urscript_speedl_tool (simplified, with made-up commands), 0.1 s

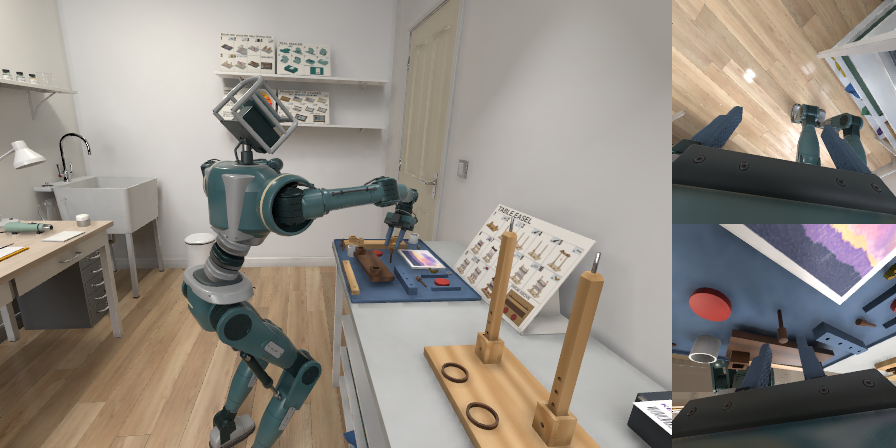R 234 430 1240, -32 86 -40, 78 0 -63, 36. L -272 379 1548, 0 100 0, 65 0 -76, 110. Base. Camera 514, 1 28 96, 100 -3 0

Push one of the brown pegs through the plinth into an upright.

right: speedl(in_tool([0.022, 0.005, 0.038, 0.00, 0.00, 0.00]), a=5)
right: rq_move(173)
left: speedl(in_tool([0.000, 0.000, 0.000, 0.00, 0.00, 0.00]), a=5)
left: rq_move(0)
set_base([0.000, 0.000, 0.00])
